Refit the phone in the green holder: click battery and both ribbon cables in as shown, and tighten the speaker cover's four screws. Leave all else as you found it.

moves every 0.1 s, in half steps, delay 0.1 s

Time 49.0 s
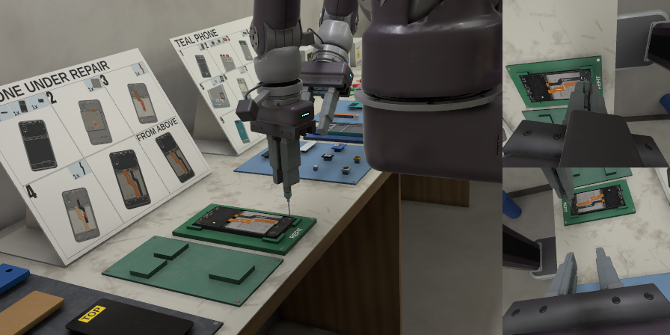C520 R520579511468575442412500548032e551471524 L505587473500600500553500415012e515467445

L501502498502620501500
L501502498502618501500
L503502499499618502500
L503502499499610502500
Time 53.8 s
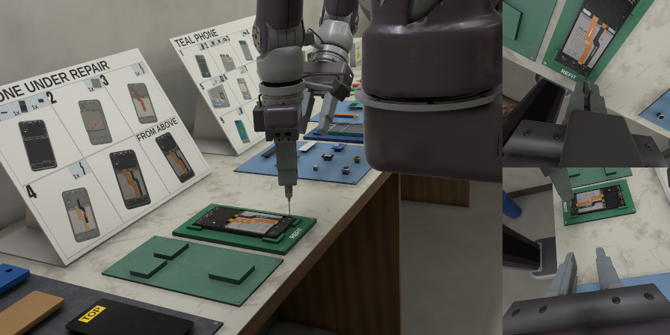C520 R520579511468575442412500548032e551471524 L506587473500600500525500597012e516467445

L501504494499618502500
L501504494499618502500
L500504496498620499500
L500504496498620499500
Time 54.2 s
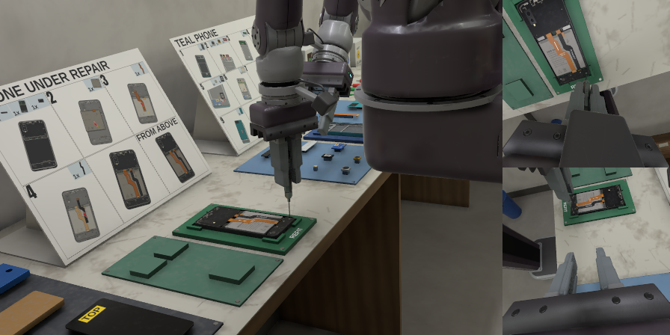C520 R520579511468575442412500548032e551471524 L506587473500600500595500530012e516467444

L500504496500618500500
L500504496499618502500
L500504496499620502500
L500504496500620500500
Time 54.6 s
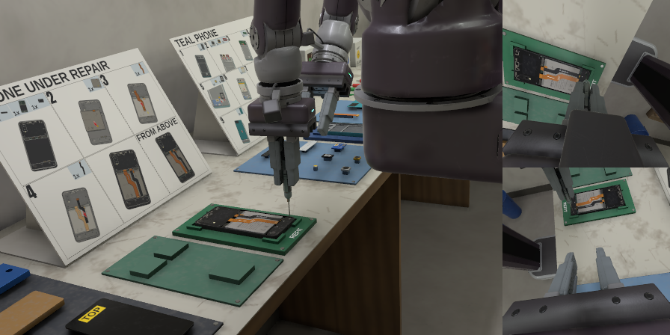C520 R520579511468575442412500548032e551471524 L506587473500600500583500444012e516467444

L500504496500620500500
L501504498500618500500
L501504498499620502500
L502504496499620502500
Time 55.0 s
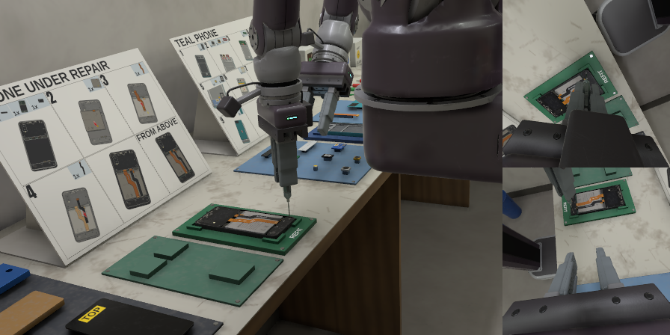C520 R520579511468575442412500548032e551471524 L505587473500600500519500402012e516467444

L502504496500618500500
L502504496500610500500
L502504496500570500500
hold
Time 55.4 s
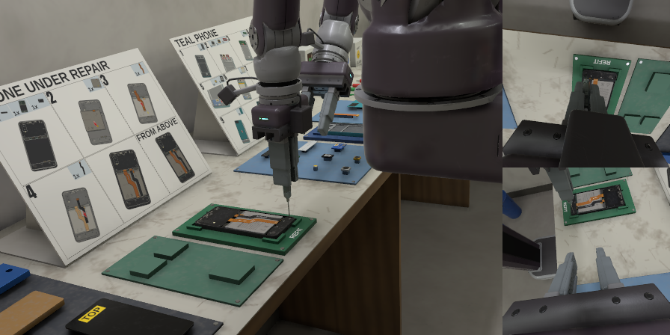C520 R520579511468574442412500548032e551471524 L505587474500600500437500422012e516467444

hold
hold
L502498496
L501494498500494500500
L501494498500456500500
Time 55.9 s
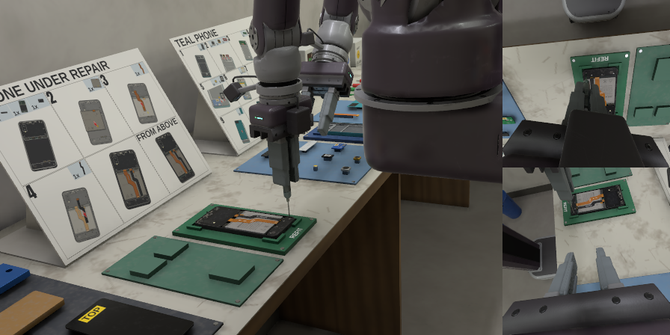C520 R520579511468574442412500548032e551471524 L506587474500600500429500429012e516467444

L502496496500414500500
R502498496 L502498496500396500500
L500498496500392500500
L500498496500392500500
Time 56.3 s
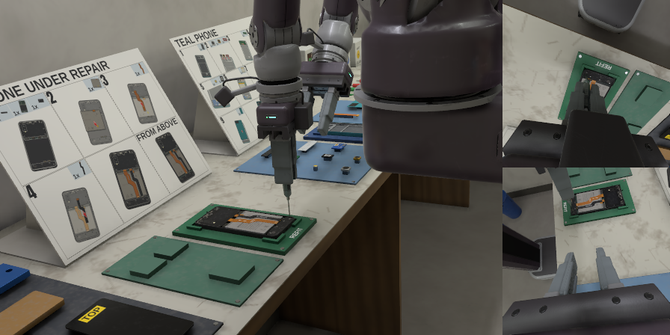C520 R520579511468575442412500548032e551471524 L506587474500600500476500403012e516466444

L502498496501392498500
L502498496501392498500
L502498496500394500500
L502500496500394500500
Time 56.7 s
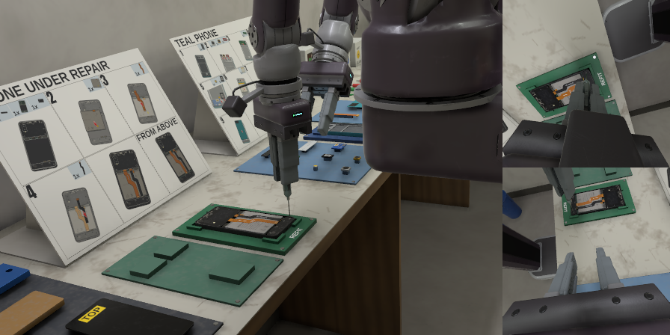C520 R520579511468575442412500548032e551471524 L506587473500600500564500423012e516466444

L503500497500392500500
L503498497500392500500
L502498496500392500500
L501498498501392498500
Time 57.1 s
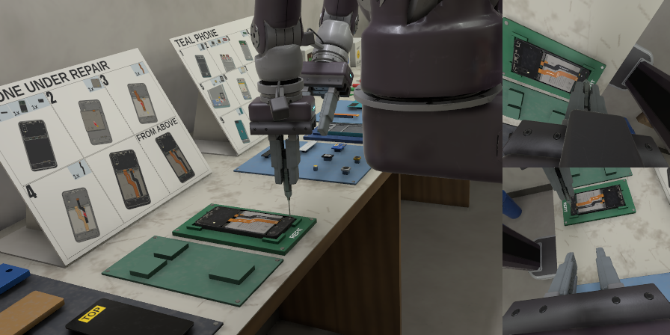C520 R520579511468574442412500548032e551471524 L506587473500600500599500485012e516466444

L501498498503392499500
L503498499500392500500
L503498499500392500500
L501498498500392500500
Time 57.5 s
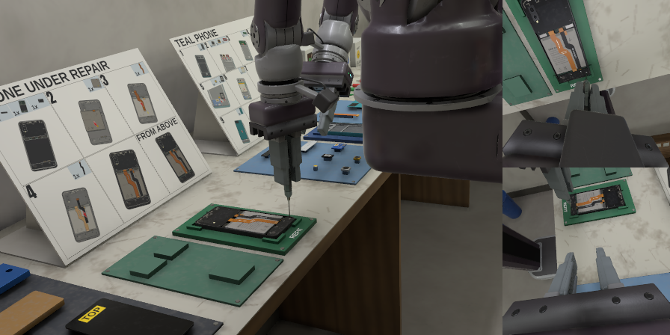C520 R520579511468575442412500548032e551471524 L506587473500600500571500571012e517466444

L501500498500392500500
L501500498502394501500
L501498498502394501500
L501498498501392498500
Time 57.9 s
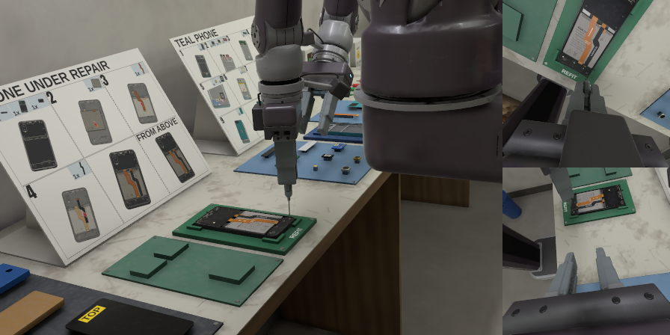C520 R520579511468575442412500548032e551471524 L506587473500600500506500600012e517467444

L500498500501392498500
L500498500500392500500
L499498497500392500500
L499498497502392501500
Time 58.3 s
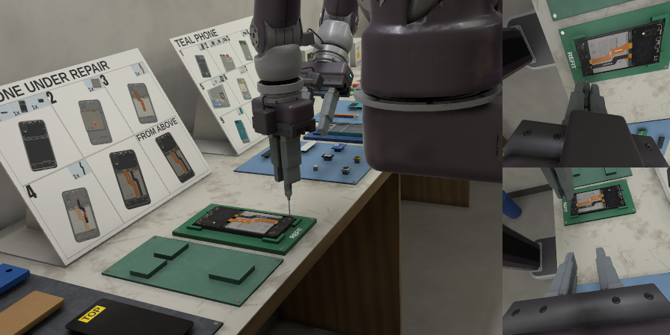C520 R520579511468575442412500548032e551471524 L506587474501600500423501563012e516467444

L499498497502402501500
L501500498500438500500
L501502498
L501504498
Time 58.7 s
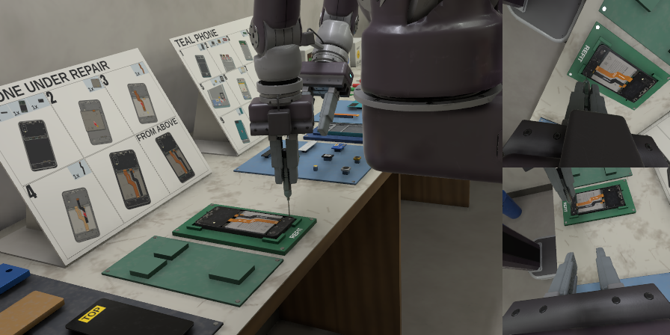C520 R520579511468575442412500548032e551471524 L506587474500600500401500512012e516467444

L502506496500508500500
L502506496500550500500
L502506494500594500500
L502506494500614500500
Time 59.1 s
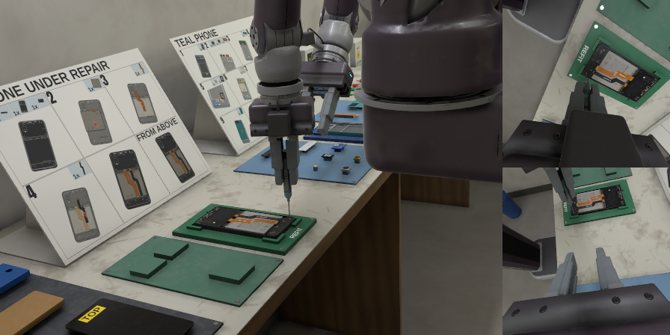C520 R520579511468575442412500548032e551471524 L506587474500600500404500526012e516467444

L502506494500618500500
L502506494500618500500
L502506494499618502500
L502506494497620501500
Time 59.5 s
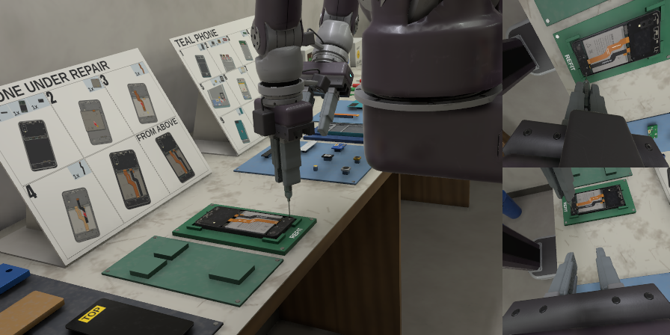C520 R520579511468574442412500548032e551471524 L506587474500600500458500591012e516467444

L502506494498618499500
L501506494500620500500
L501506494500620500500
L501506494497618501500
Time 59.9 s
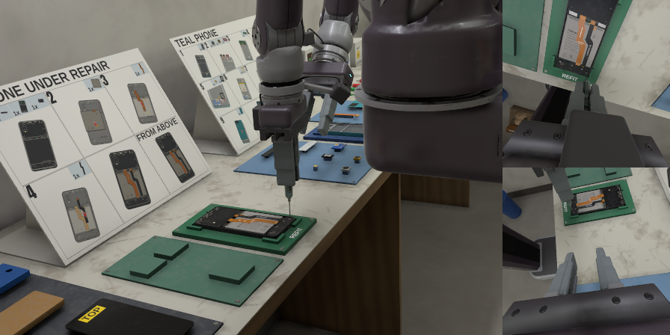C520 R520579511468575442412500548032e551471524 L506587473500600500545500589012e517467444

L501506494497618501500
L501506494500620500500
L499506493500620500500
L498506495498620499500
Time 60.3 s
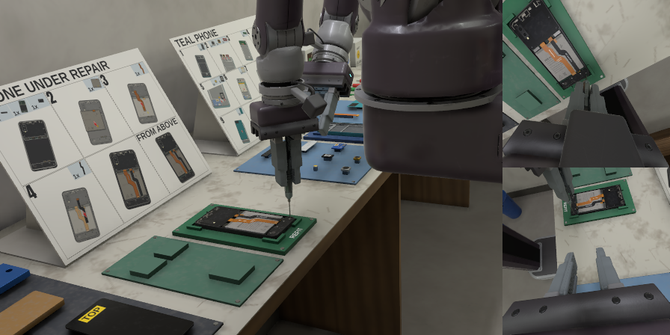C520 R520579511468574442412500548032e551471524 L506587473500600501598500520012e516467444

L500506496497620501500
L500506496499618502500
L502506496500618500500
L502506496500620500500
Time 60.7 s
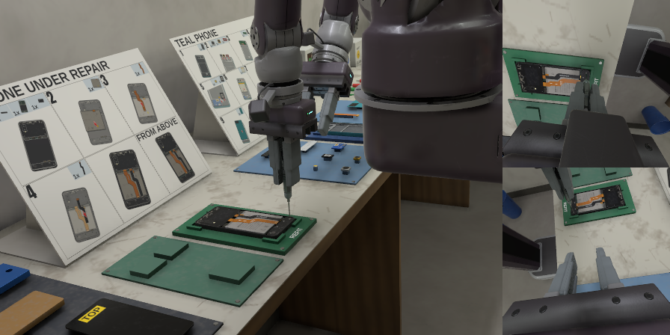C520 R520579511468575442412500548032e551471524 L506587473500600500577500436012e516467444

L500506496500620500500
L502506496500620500500
L502506496499620502500
L502506496499622502500
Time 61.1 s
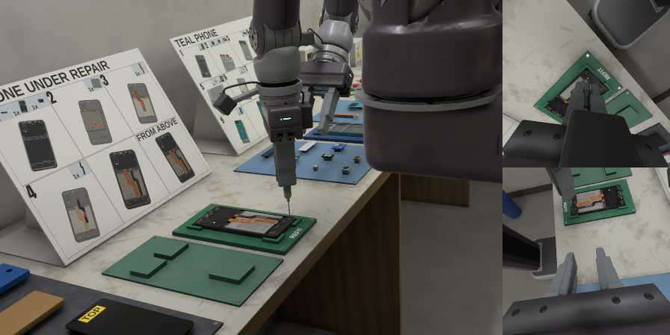C520 R520579511468575442412500548032e551471524 L506587473500600501499501400012e516467444

L502506496498612499500
L502506496498570499500
hold
L502506496500506500500
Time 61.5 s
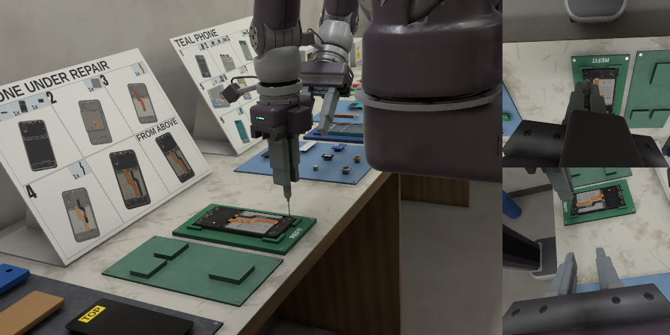C520 R520579511468575442412500548032e551471524 L506587473500600500431500427012e516467444

hold
L502504496
L502500496
L501494498500494500500
L501494498500456500500
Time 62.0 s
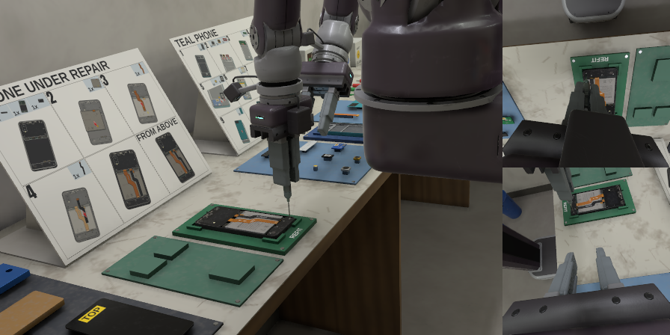C520 R520579511468574442412500548032e551471524 L506587473500600500430500429012e516467444

L500494496500414500500
L498496495500396500500
L498498495500392500500
L500500496502392501500
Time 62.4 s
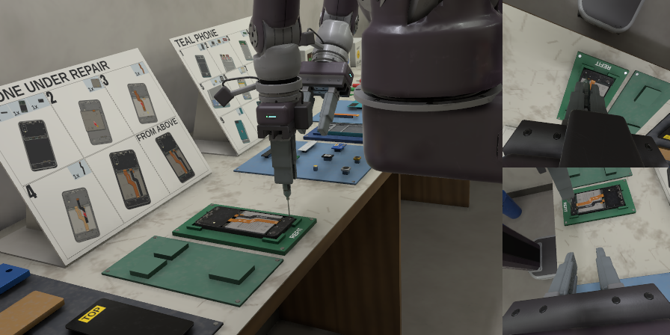C520 R520579511468575442412500548032e551471524 L505587473500600500488500401012e516466444

L500498496502392501500
L501498494501392498500
L501500494501392498500
L498500495500392500500
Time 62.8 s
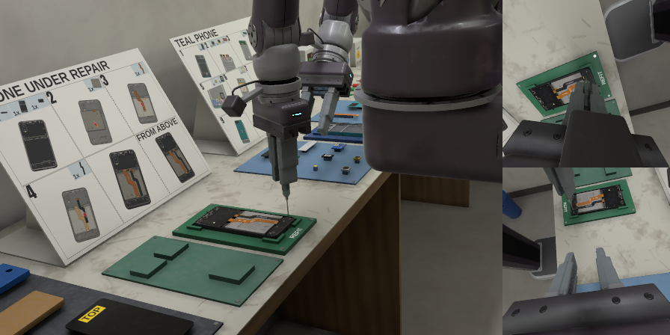C520 R520579511468574442412500548032e551471524 L505587473500600500565500424012e516466443

L498498495500392500500
L500498496500392500500
L500498496500392500500
L500498496501392498500
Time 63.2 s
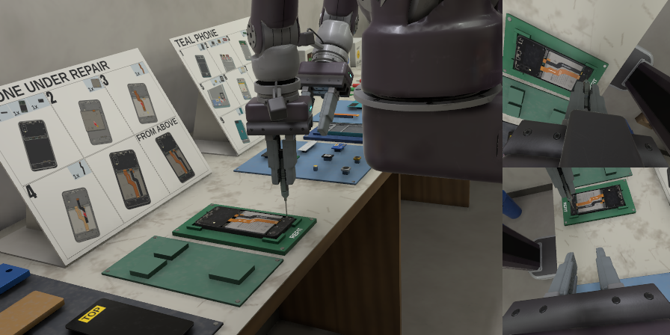C520 R520579511468574442412500548032e551471524 L505587472500600500600500497012e516466443

L500498496501392498500
L498500495500392500500
L497500497500392500500
L499498497500392500500
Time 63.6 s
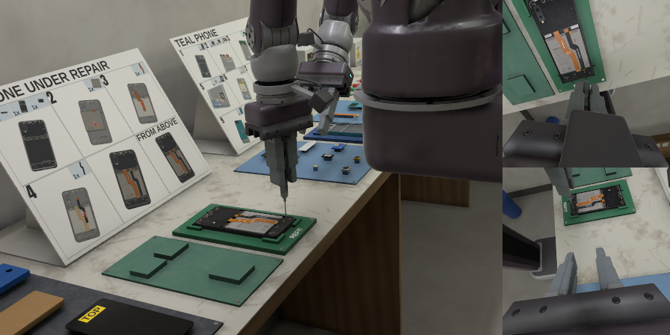C520 R520579511468575442412500548032e551471524 L504587472500600500569500572012e515466443

L499498497502392501500
L499498497502392501500
L499498497500392500500
L498498499500392500500
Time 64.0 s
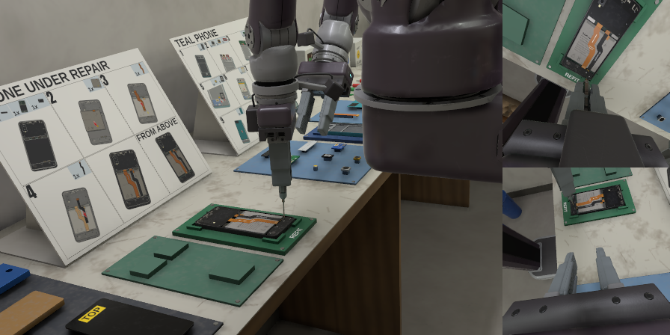C520 R520579511468574442412500548032e551471524 L504587472500600500493500600012e515466443

L498498499502392501500
L501498498502392501500
L501498498501392498500
L498498499501394498500
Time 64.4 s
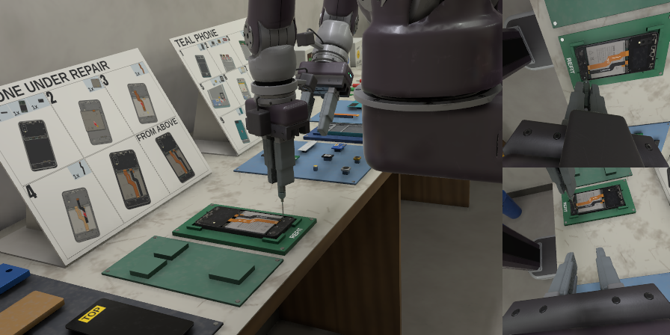C520 R520579511468574442412500548032e551471524 L504587472500600500428500570012e515466443

L498498499500400500500
L501498498499438502500
hold
L502498496502498501500
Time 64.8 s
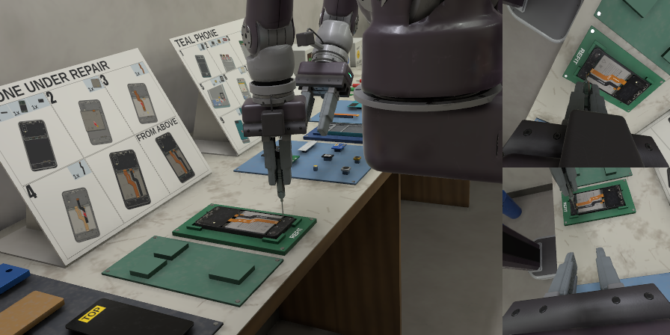C520 R520579511468575442412500548032e551471524 L503587472500600499400500509012e515466443

hold
L499500497500500500500
hold
L501498498
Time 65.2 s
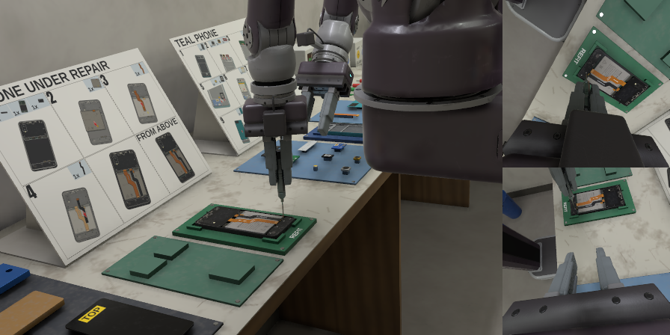C520 R520579511468575442412500548032e551471524 L503587472500600500400500508012e515466443

hold
L502500496
L501502498
L501504498
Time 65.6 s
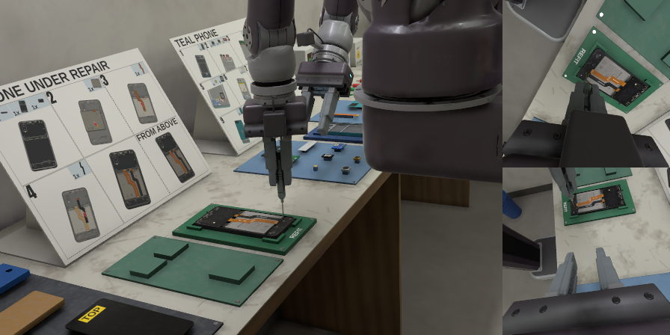C520 R520579511468574442412500548032e551471524 L503587472500600500400500508012e515467443

L502504496
hold
hold
hold
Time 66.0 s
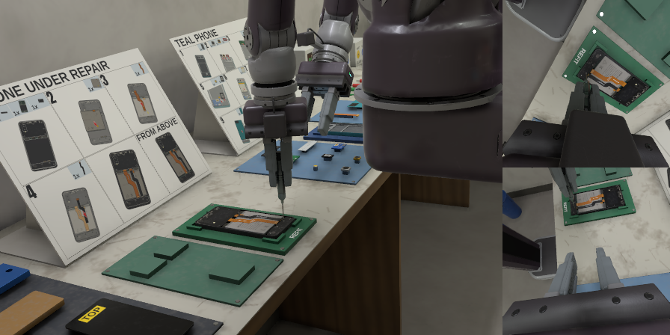C520 R520579511468575442412500548032e551471524 L503587472500600500400500508012e515467443

hold
hold
hold
L502502496500508500500
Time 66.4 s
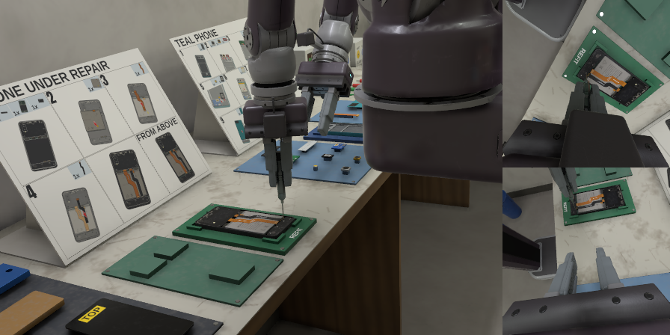C520 R520579511468574442412500548032e551471524 L503587472500600500400500508012e515467443

L502502496500548500500
L502502494500594500500
L502502494498614499500
L502502494498616499500
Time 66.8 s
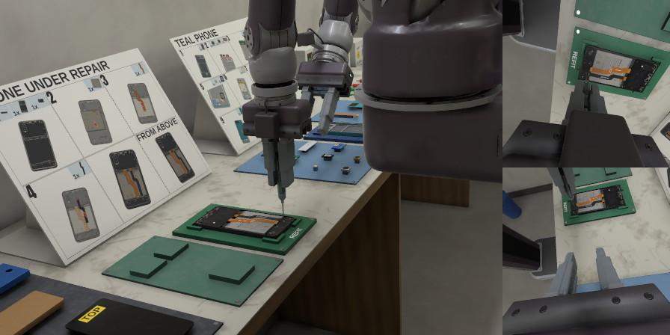C520 R520579511468574442412500548032e551471524 L504587472500600500415500553012e515467443

L502502496500618500500
L502502496500618500500
L501502494500618500500
L501502494500618500500
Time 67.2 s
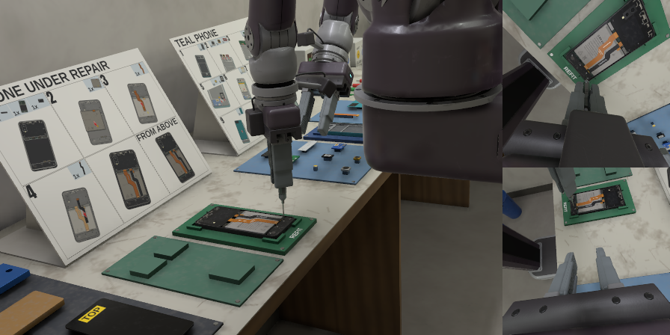C520 R520579511468574442412500548032e551471524 L504587472500600500500500600012e515467443

L500502496499618502500
L500502496497618501500
L500502496498618499500
L500502496500618500500
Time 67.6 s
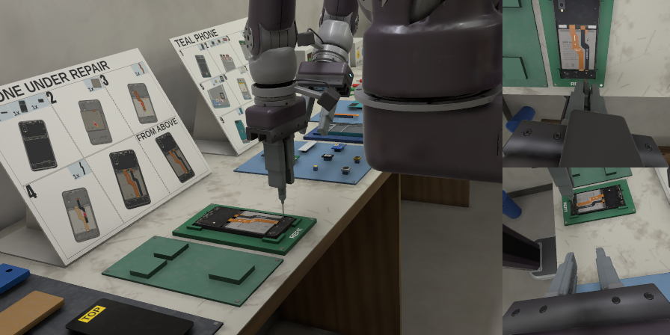C520 R520579511468575442412500548032e551471524 L504587471500600500571500571012e515467443

L500502496500618500500
L502502496499616502500
L502502496500618500500
L500502496500618500500
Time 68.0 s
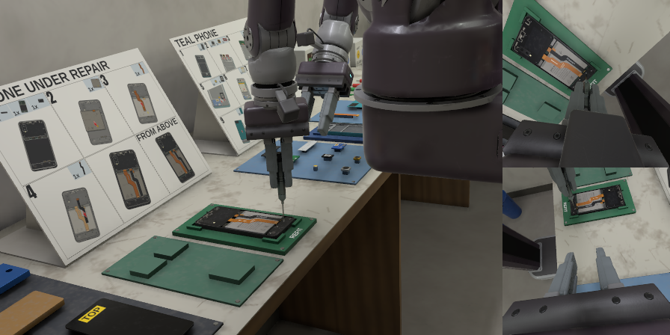C520 R520579511468575442412500548032e551471524 L503587471500600500599500489012e515467443

L499502497500618500500
L499502497499618502500
L501502498499618502500
L501502498500618500500
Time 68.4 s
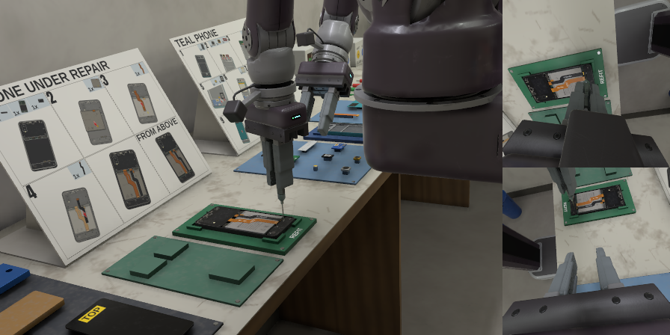C520 R520579511468575442412500548032e551471524 L503587471500600500553500415012e514467443

L501502498500618500500
L501502498500618500500
L501502498500620500500
L502502496500610500500
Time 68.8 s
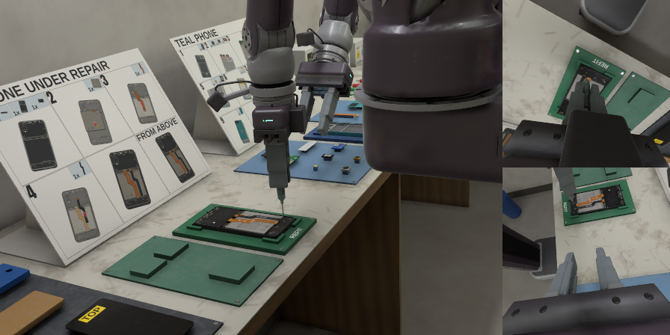C520 R520579511468575442412500548032e551471524 L503587472500600500456500410012e514467443

L502502496500566500500
L502502496500522500500
hold
hold
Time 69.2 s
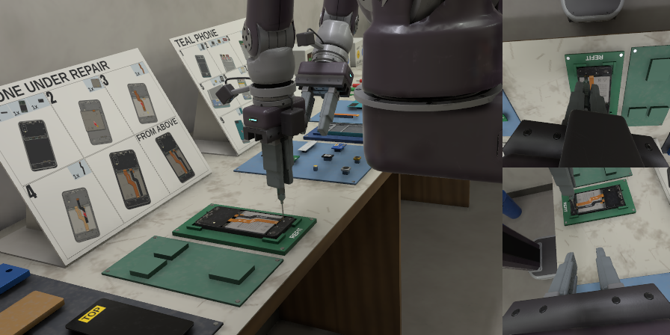C520 R520579511468575442412500548032e551471524 L503587472500600500432500427012e514467443

L501498498
L501494498500494500500
L501494498500456500500
L502496496500414500500
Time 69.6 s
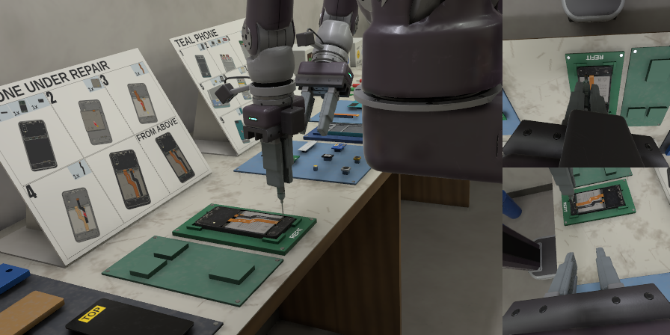C520 R520579511468574442412500548032e551471524 L503587472500600500443500418012e514466443

L500498496500396500500
L500498496502392501500
L502498496502394501500
L502498496500394500500
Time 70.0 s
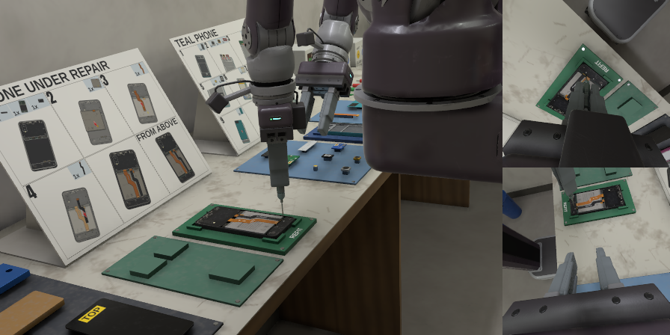C520 R520579511468574442412500548032e551471524 L503587471500600500511500401012e514466443

L502498496501392498500
L502498496501392498500
L502500496500392500500
L501500498500392500500
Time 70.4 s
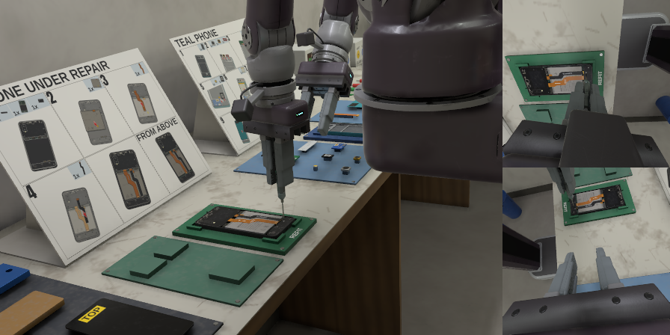C520 R520579511468574442412500548032e551471524 L503587471500600500581500441012e514466442

L503498499500394500500
L503498497500392500500
L501498498500392500500
L501498498503392499500
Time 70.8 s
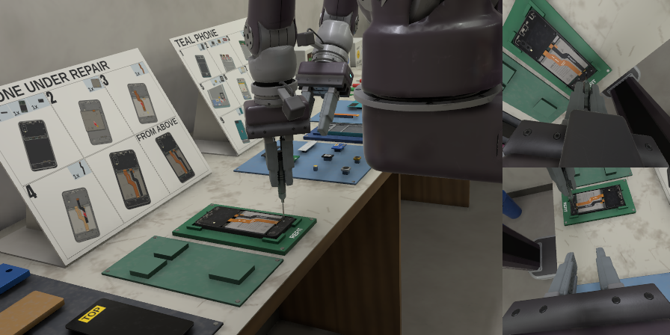C520 R520579511468574442412500548032e551471524 L504587471500600499598500519012e515466443

L501498498503392499500
L501498498500394500500
L503498499500392500500
L503498499500392500500
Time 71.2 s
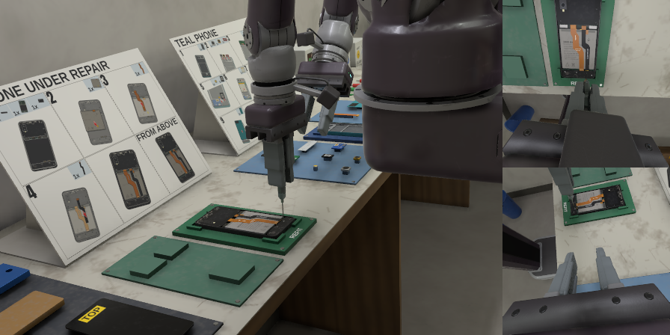C520 R520579511468575442412500548032e551471524 L504587471500600500552500585012e515466443

L501498498500392500500
L501500498502392501500
L501500498502392501500
L499498497501392498500
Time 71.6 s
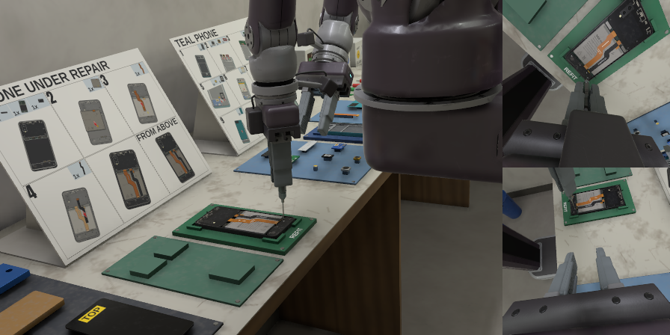C520 R520579511468575442412500548032e551471524 L504587472500600500472500596012e515466443

L499498497501392498500
L501498498500392500500
L501498498500394500500
L499498497502400501500
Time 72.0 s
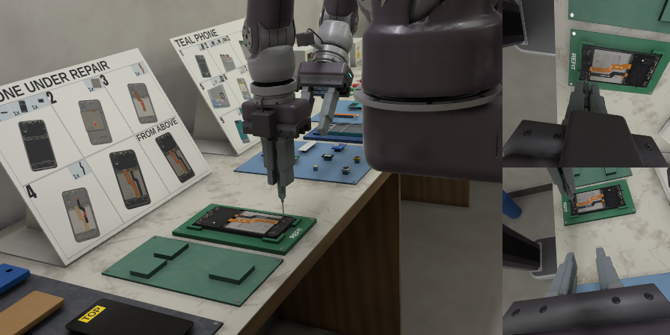C520 R520579511468575442412500548032e551471524 L503587472501600500406501535012e515467443

L499500497502438501500
L501502498500478500500
L501504498
L501504498
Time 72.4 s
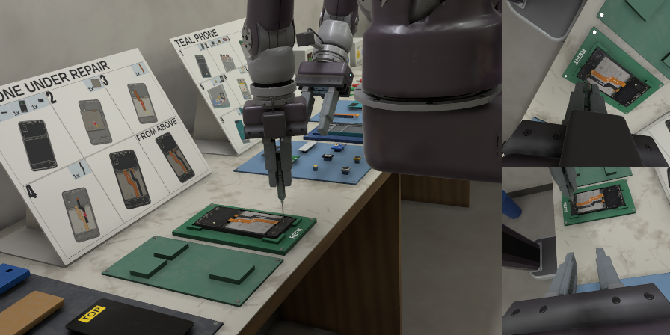C520 R520579511468575442412500548032e551471524 L503587472500600500400500508012e514467443

L502504496
hold
hold
L502504494500550500500
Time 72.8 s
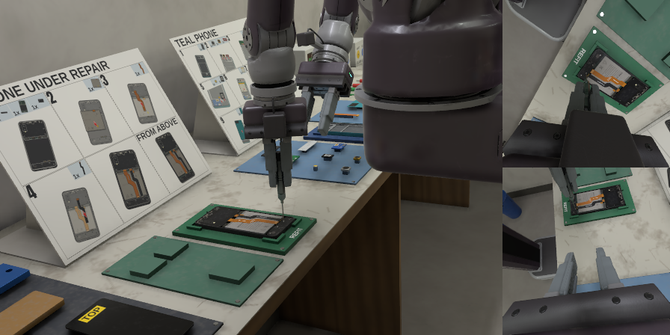C520 R520579511468575442412500548032e551471524 L503587472500600500400500508012e515467443

L502504494500600500500
L502504494500618500500
L502504494498620499500
L502504494497618501500
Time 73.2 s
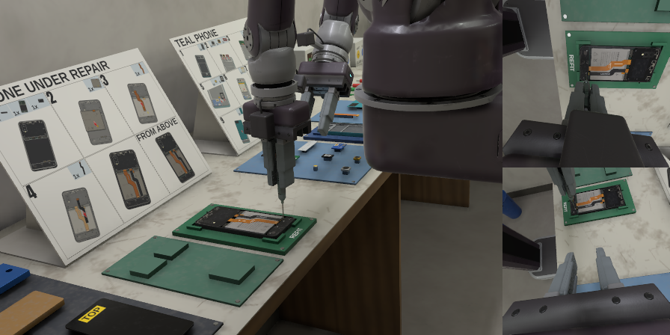C520 R520579511468574442412500548032e551471524 L504587472500600500429500571012e515467443

L502504494499618502500
L501504494500618500500
L500504496498618499500
L500504496498618499500
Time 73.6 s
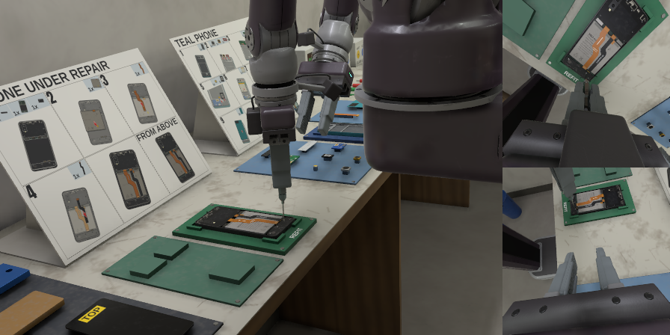C520 R520579511468575442412500548032e551471524 L504587471500600500511500599012e515467443

L500504496500618500500
L501504494500620500500
L500504496500620500500
L500504496500618500500
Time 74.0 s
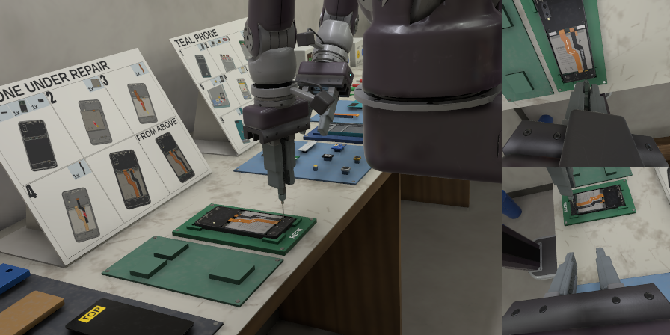C520 R520579511468575442412500548032e551471524 L504587471500600500585500553012e515467443

L500504496499618502500
L502504496499618502500
L502504496500618500500
L499504497500618500500
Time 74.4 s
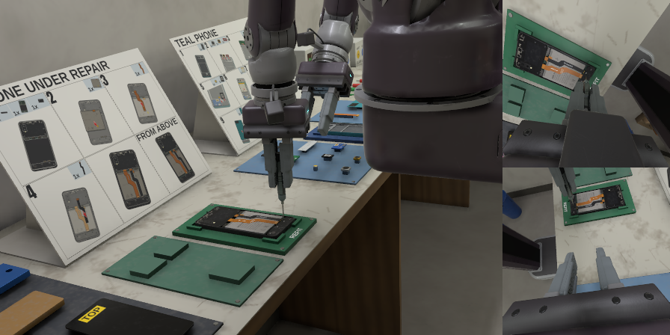C520 R520579511468574442412500548032e551471524 L503587471500600500590500457012e515467443

L499504497500618500500
L501504498500620500500
L501504498499618502500
L502504496499620502500
